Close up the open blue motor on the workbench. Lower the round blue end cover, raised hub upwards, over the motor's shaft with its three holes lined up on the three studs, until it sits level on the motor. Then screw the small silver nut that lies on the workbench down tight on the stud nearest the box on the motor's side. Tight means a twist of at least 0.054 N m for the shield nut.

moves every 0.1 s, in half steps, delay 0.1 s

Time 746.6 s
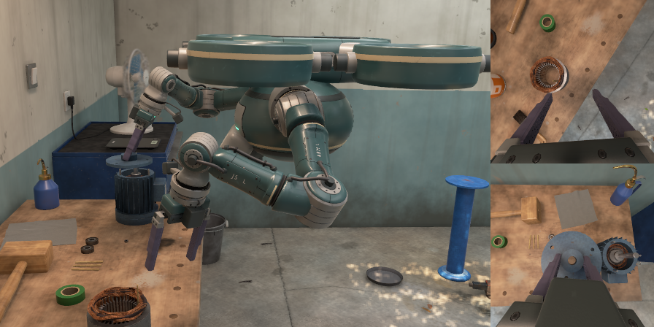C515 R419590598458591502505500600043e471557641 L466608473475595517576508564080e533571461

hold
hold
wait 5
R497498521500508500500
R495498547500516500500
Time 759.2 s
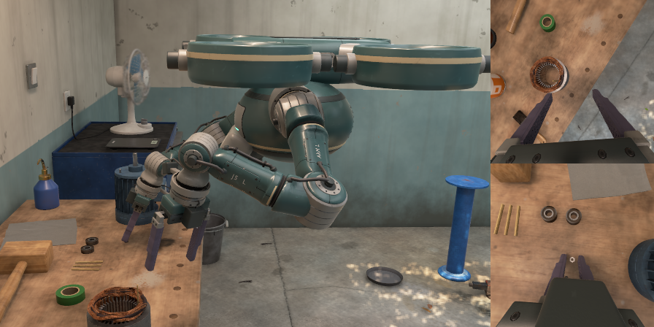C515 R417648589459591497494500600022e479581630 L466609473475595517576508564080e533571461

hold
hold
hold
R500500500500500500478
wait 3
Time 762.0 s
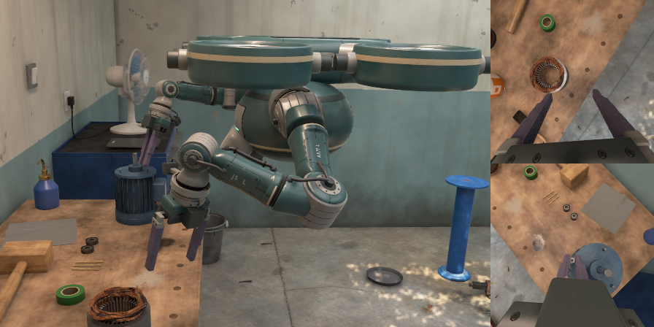C515 R425603624474591468423501564010e491556663 L466609473475595517576508564080e533571461

R507512535
R503512520
R501508508
hold
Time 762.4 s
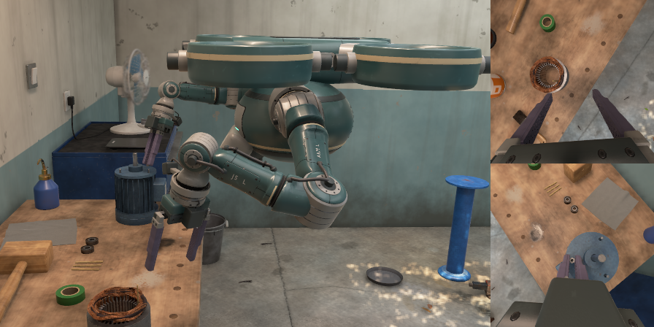C515 R427605631475591467420500560010e495555665 L466609473475595517576508564080e533571461

hold
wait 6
R500504500
R500510500
R500510500
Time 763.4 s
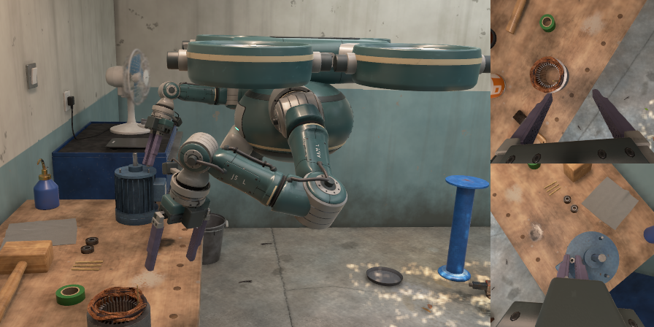C515 R426605631475591467420500560010e495555665 L466609473475595517576508564080e533571461

R500508500
R500506500
R500506500
hold
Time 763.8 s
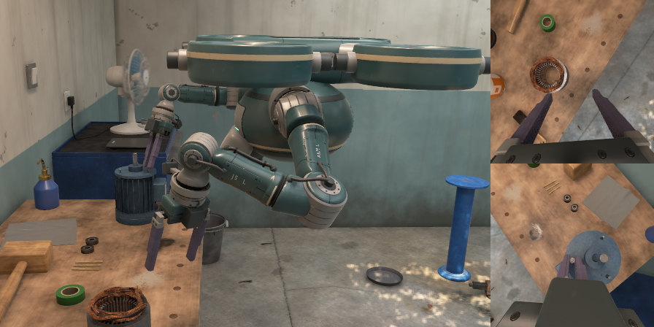C515 R426607631475591467420500560010e495556665 L466609473475595517576508564080e533571461

hold
hold
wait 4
R500500500500516500500
R500500500500532500500
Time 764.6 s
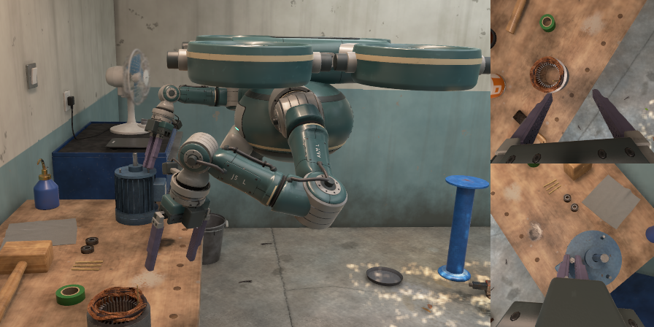C515 R427607631475591467421500561010e495556665 L466609473475595517576508564080e533571461

R498500500500542500500
R498502500500542500500
R498502500498542500500
R500502500498542500500
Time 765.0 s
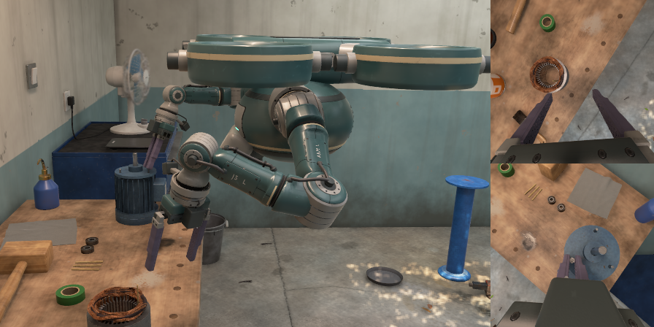C515 R426607631466591476441499581010e497555667 L466609473475595517576508564080e533571461

R500502500498542498500
R500502500500542498500
R500502500500542498500
R500502500500542500500
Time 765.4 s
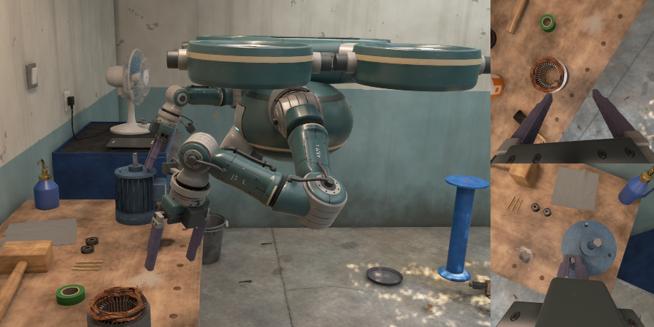C515 R426607631461591487467500595010e498555667 L466609473475595517576508564080e533571461

R500502500498542500500
R500502500498542500500
R500502500498542498500
R500502500498542498500
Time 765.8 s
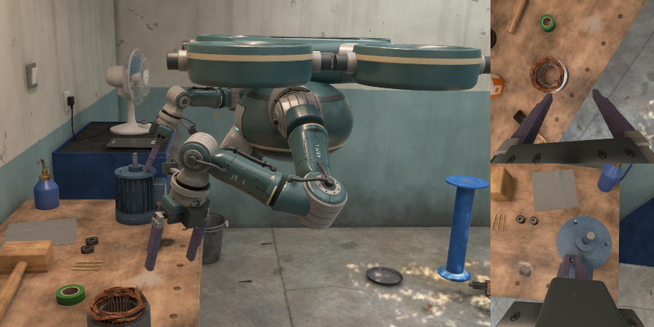C515 R426607631458591499497500600010e496557666 L466609473475595517576508564080e533571461

R500502500498542500500e480504487
R500502500500542500500
R500502500500542500500
R500502500498542500500
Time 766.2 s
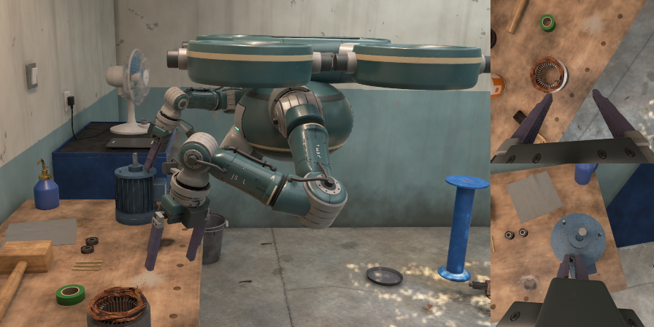C515 R426607632460591511527499596010e492558663 L466609473475595517576508564080e533571461

R500502500498542500500
R500502500498542500500
R500502500498540500500
R500502500498540500500
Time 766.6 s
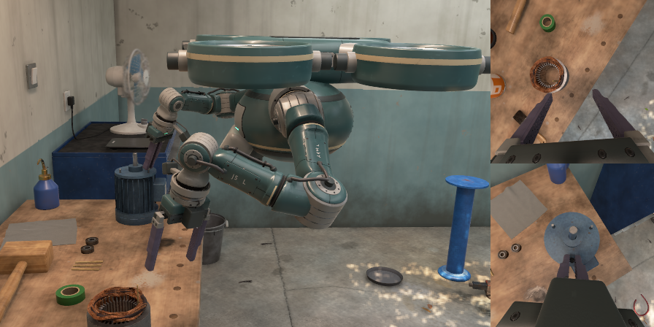C515 R426607632465591522554500584010e486561658 L466609473475595517576508564080e533571461

R500502500498542500500
R500502500500542500500
R500502500500542500500
R500502500498542500500e478496477
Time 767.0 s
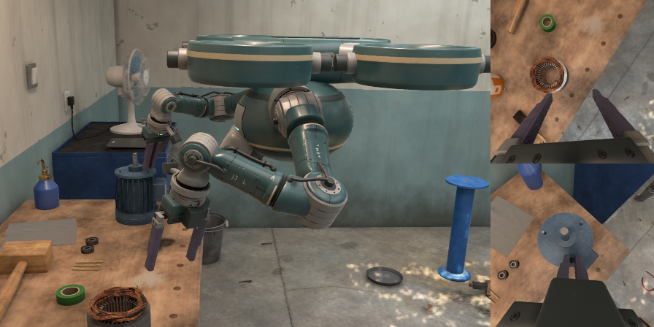C515 R426607632473591532576500565010e482563653 L466609473475595517576508564080e533571461

R500502500498542500500e477484481
R500502500498540500500e477478483
R500502500500540500500e479478483
R500502500500538500500e481480483
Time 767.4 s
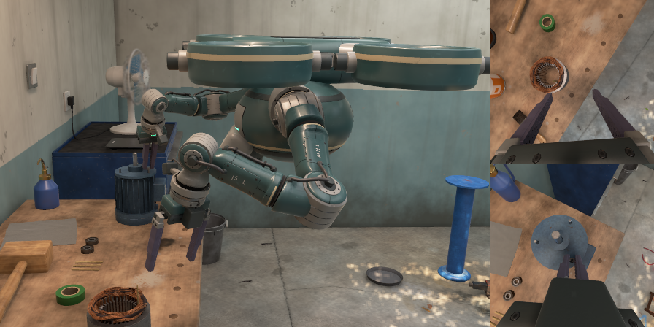C515 R427607632484591538592500540010e477561648 L466609473475595517576508564080e533571461

R500502500500526502500
hold
hold
hold
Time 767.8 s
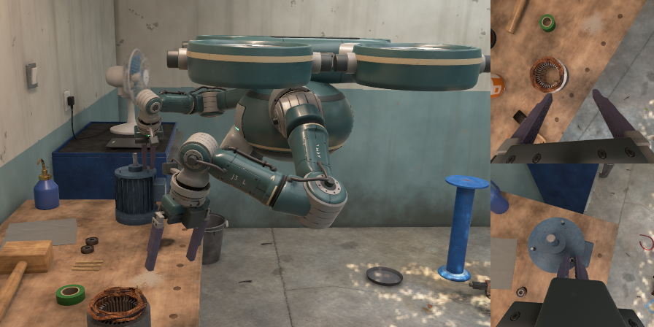C515 R427607632489591540597500525010e474558646 L466609473475595517576508564080e533571461

R500502498498498500510
R500502498498498500507
hold
hold
hold
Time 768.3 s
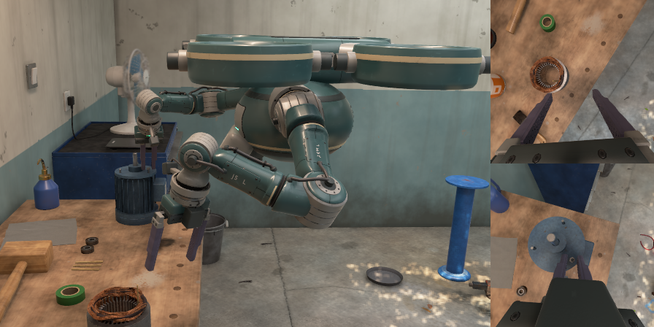C515 R427607632489591540597501526018e474558646 L466609473475595517576508564080e533571461

hold
R500500500493500497500e501490506
R500502500483500495500e507480517
R500502500472500492500
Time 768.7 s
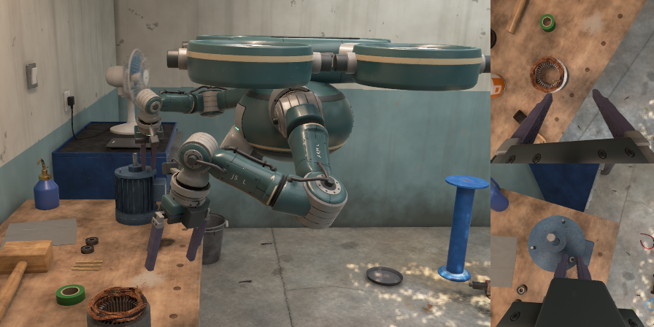C515 R427608632490592537597500526017e474558646 L466609473475595517576508564080e533571461

R500504498469500493500
R500504498469500493500
R500502498468500491500
R502502498470500492500
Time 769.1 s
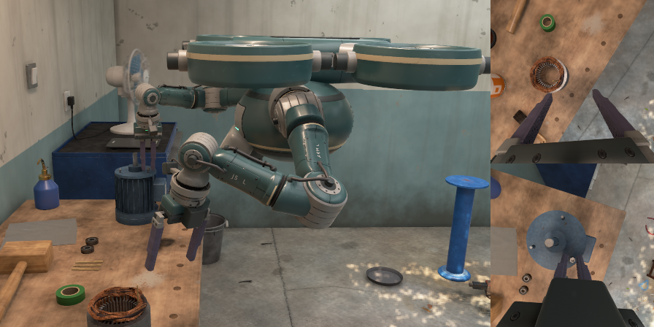C515 R427608632495599516597501526017e477556650 L466609473475595517576508564080e533571461

R502502498474500492500
R502502498481500495500
hold
hold
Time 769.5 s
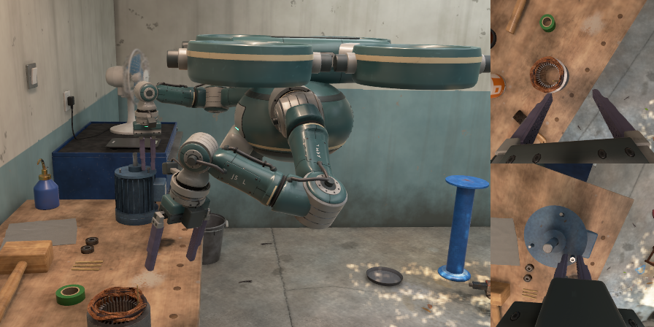C515 R427608631500600500597500526017e478556652 L466609473475595517576508564080e533571461

R500500500500456500500
R500500500500412500500
R500500500500388500500
R500500500500386500500
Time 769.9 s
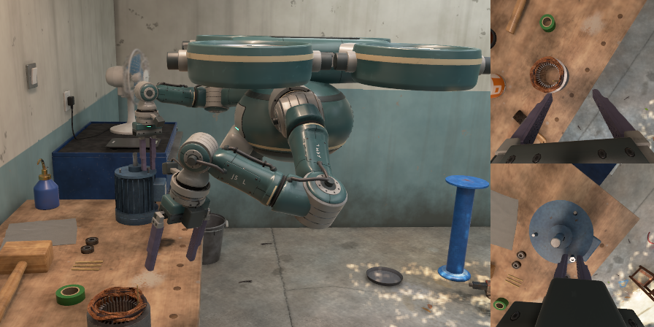C515 R427608631500600500580500560017e478556652 L466609473475595517576508564080e533571461

R498500500500386500500
R500500502500386500500e498488502
R500500500500386500500
R500500500500386502500
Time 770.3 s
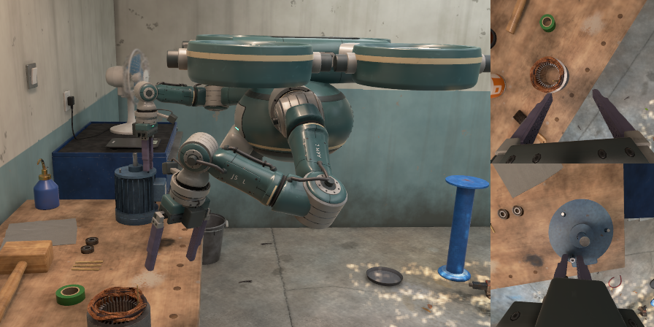C515 R427608632500600500513500599017e478554652 L466608473475595517576508564080e533571461

R500500498500386502500
R502500500500388500500
R500500500500386500500
R500500500500386500500
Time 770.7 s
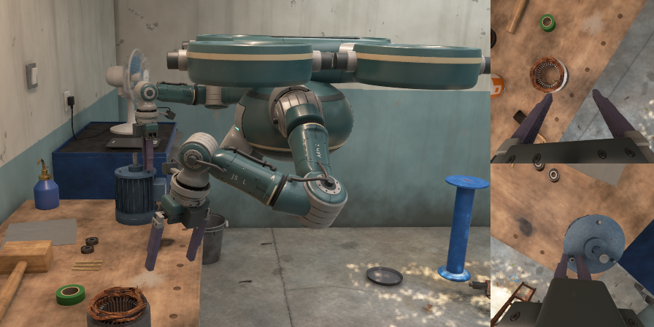C515 R427608631500600500438500579017e478554653 L466609473475595517576508564080e533571461

R500500500500386500500
R500500500500386500500
R500500500500386502500e498490502
R500500500500386502500
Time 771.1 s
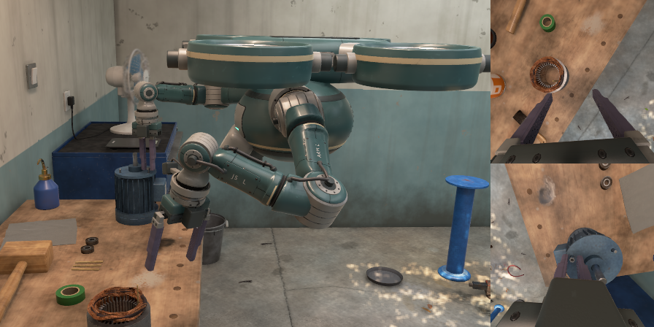C515 R427609631500600499401501511017e478553652 L466609473475595517576508564080e533571461

R500500500500386502500
R500500500500386500500
R500500502500386500500
R500500500500386500500
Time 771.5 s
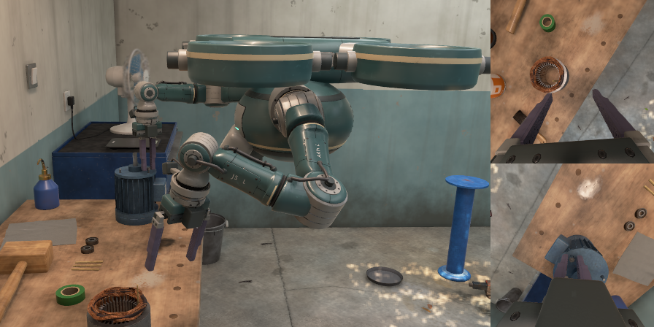C515 R427608631500600500423500437017e478552653 L466609473475595517576508564080e533571461

R500500500500386500500
R500500500500386500500
R500500500500386500500
R500500500500394502500
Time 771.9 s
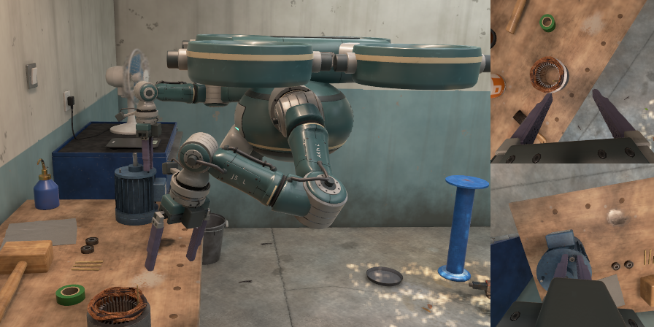C515 R427608631500600500491500400017e478552653 L466609473475595517576508564080e533571461

R500500500500430502500e498490502
R500500502500472500500
R498500500
R500500500500500500500
